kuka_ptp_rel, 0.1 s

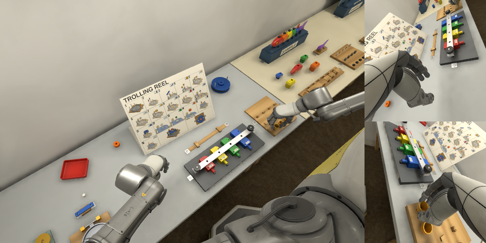R joints 1 78 -57 128 17 -25 32, 371 -315 54, 0 -1 -100, 71 71 0, 19, tips 15 31 134, 26 66 136, 6 65 135, -11 46 60. L joints 49 83 -88 127 57 -19 6, 475 296 131, 0 0 -100, -50 87 0, 40, tips 14 -22 134, 26 -78 136, 7 -79 135, -11 -43 71. Torso joints 866. Base. Camera 157 421 952, 47 -35 -81, -60 -80 -1

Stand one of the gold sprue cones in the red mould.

R: PTP_REL {A1 1.22, A2 1.90, A3 0.48, A4 3.10, A5 1.32, A6 -1.74, A7 0.94}
R: GRIP(3.7)
L: GRIP(40.4)
